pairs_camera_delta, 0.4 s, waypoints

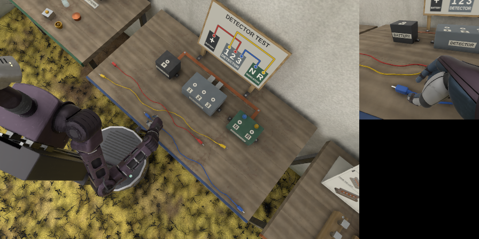R -156 -1 1202, -46 -24 86, 72 -67 19, 15, tips 13 20 105, 13 58 105, 6 37 62, -8 33 56, -18 32 50. Base. Camera 1204, 1 -27 -96

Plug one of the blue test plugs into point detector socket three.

position x=-13 y=-14 z=+20 grip=-5 thumb thumb_x=+0 thumb_y=+5 thumb_z=+0 index index_x=+0 index_y=-5 index_z=+0 middle middle_x=-1 middle_y=+0 middle_z=+0 ring ring_x=+0 ring_y=+0 ring_z=+0 little little_x=+0 little_y=+0 little_z=+0 | base forward=+0 left=+0 turn_left=+0.0
